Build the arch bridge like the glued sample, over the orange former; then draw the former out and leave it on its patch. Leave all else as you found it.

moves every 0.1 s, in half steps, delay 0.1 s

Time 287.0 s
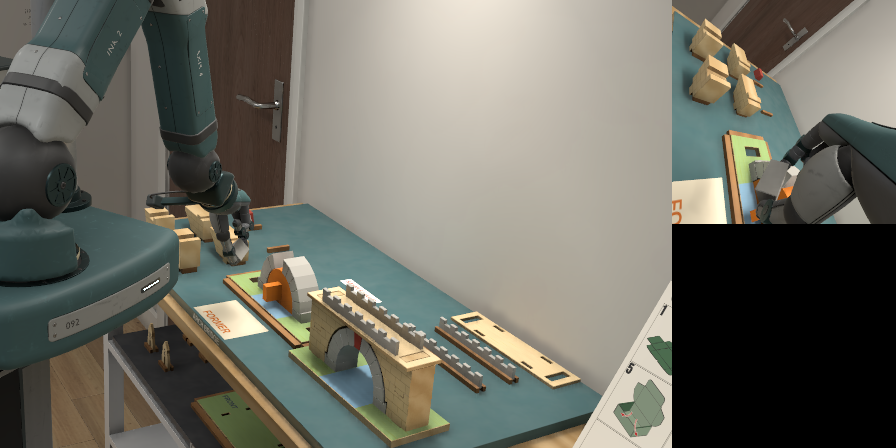C520 R474641617518597514531481593022t515520624i515571626m507543569e446513552

R559492512512546534500
R561500511512546534500
R559506512512546532500
R557512510514546532500
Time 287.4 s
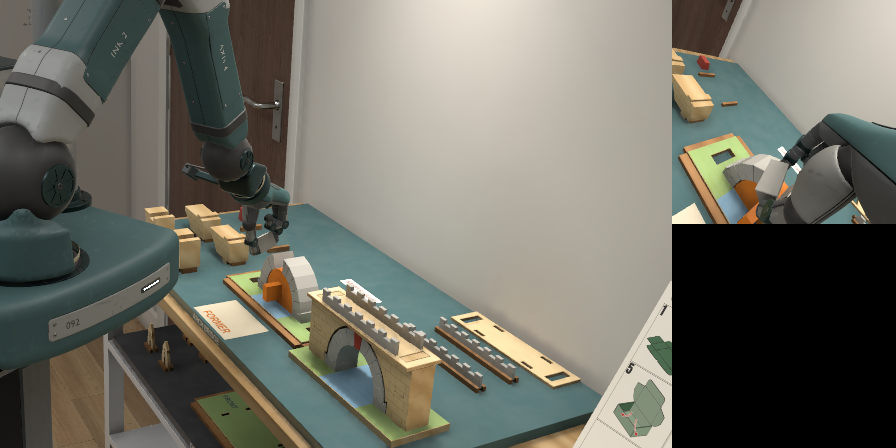C520 R486639620497598520565487575022t515520624i515571626m507543569e451514551

R548520510513542528500
R536526508511534525500
R518522507506520513500
R503514506503506504500
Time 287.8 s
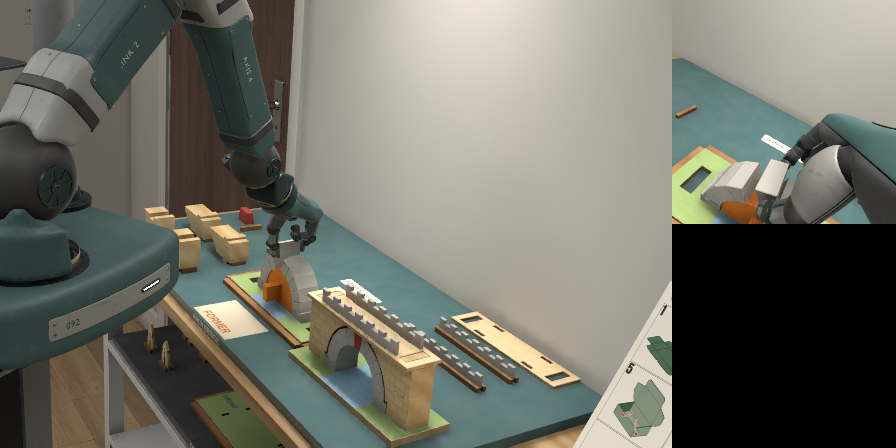C520 R495643623483593532586499550022t515520624i515571626m507543569e456519553

R499508504
hold
hold
hold
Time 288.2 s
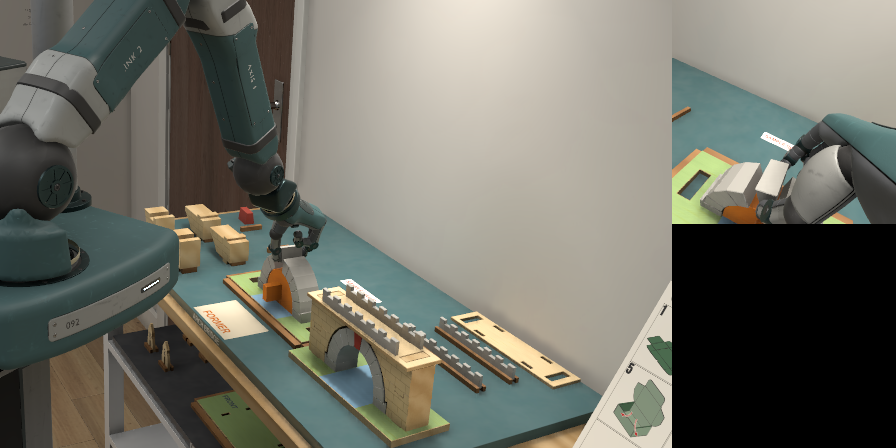C520 R496645624482592534588500548022t515520624i515571626m507543569e457521555

R496508503
R493514505498498502500
R493514507
R497510507
